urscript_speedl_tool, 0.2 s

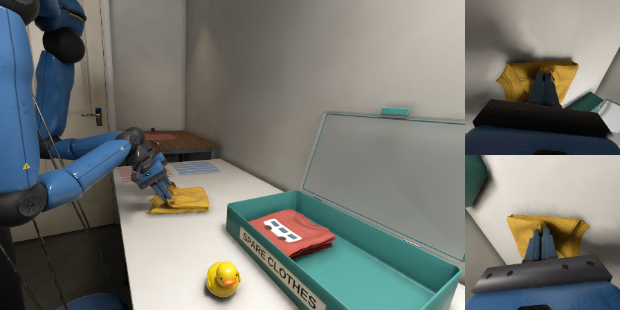R -213 329 720, 51 85 14, -82 53 -23, 6. L -247 328 842, 51 85 14, 82 -53 22, 4. Base. Camera 1169, 1 22 97, 100 -6 0

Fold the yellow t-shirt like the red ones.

speedl(in_tool([-0.003, 0.056, 0.044, 0.00, -0.01, 0.01]), a=5) # right
rq_move(239) # right
speedl(in_tool([0.002, -0.055, 0.044, 0.00, 0.00, 0.00]), a=5) # left
rq_move(255) # left
set_base([0.000, 0.000, 0.00])
